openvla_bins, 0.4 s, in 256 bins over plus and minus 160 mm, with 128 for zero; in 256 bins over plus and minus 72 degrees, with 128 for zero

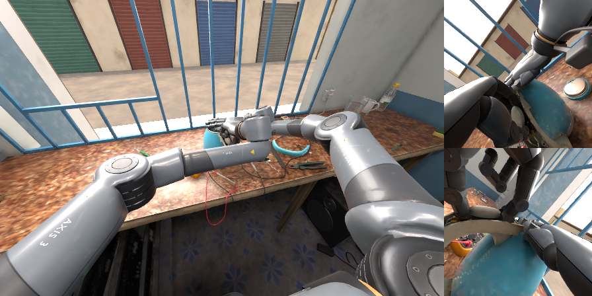R 10 -58 750, -46 65 61, -88 -42 -22, 27, tips 58 104 73, 33 143 97, 6 153 102, -22 144 97. L 27 -32 643, -27 58 77, 41 79 -46, 29, tips 16 -25 123, 26 -70 125, 6 -70 125, -14 -43 56. Camera 573, 0 -77 -64

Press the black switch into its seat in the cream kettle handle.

128 128 128 128 128 128 66 127 127 129 128 128 128 128 128 128 128 128 128 129 127 128 128 128 128 94 127 140 130 128 118 129 128 119 130 128 128 128
